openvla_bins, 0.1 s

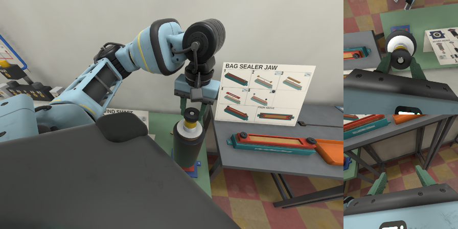R 555 416 179, 19 -16 97, 98 14 -17, 78. L 67 -2 382, 0 71 70, -91 -29 30, 49. Base. Head 46 45. Camera 661, 0 -71 -71

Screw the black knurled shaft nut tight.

128 128 128 128 128 128 181 128 128 128 128 149 149 92 128 128 128 128 128
